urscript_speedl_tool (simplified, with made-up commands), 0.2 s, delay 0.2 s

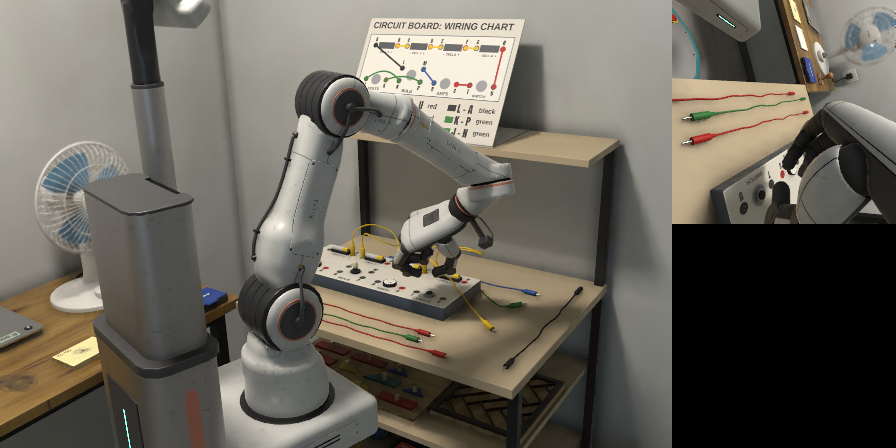R 172 669 1497, 8 90 43, -99 3 12, 8, tips 25 46 155, 25 88 157, 9 62 105, -14 57 94, -31 55 85. Camera 1519, -2 34 94, 100 5 0

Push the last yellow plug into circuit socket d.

speedl(in_tool([0.079, -0.065, 0.066, -0.38, -0.04, -0.69]), a=5)
rq_move(240)
set_thumb([0.000, 0.000, 0.000])
set_index([0.000, 0.000, 0.000])
set_middle([0.000, 0.000, 0.000])
set_ring([0.000, 0.000, 0.000])
set_little([0.000, 0.000, 0.000])
